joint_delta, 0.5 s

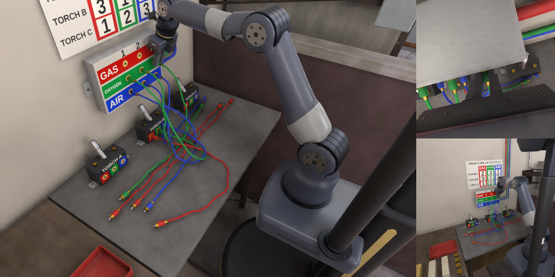R joints 9 46 43 4 70 -10, 712 -90 262, 37 0 -93, 1 -100 0, 15. Torso joints 462. Base. Camera 88 620 748, 35 -63 -69, -86 -51 3

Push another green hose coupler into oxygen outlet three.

R500499502500500500513 B500500500
